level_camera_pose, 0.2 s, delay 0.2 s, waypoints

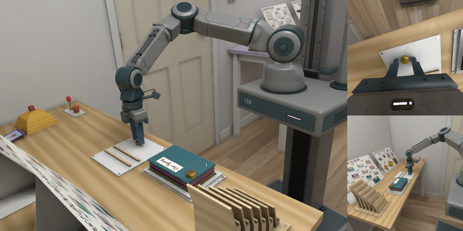R -169 487 903, 0 100 0, 53 0 -85, 36. Base. Camera 515, -4 41 91, 100 9 0
R458622476500600500553500415036 B500500500

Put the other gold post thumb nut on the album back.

R458624476500600500554500416036
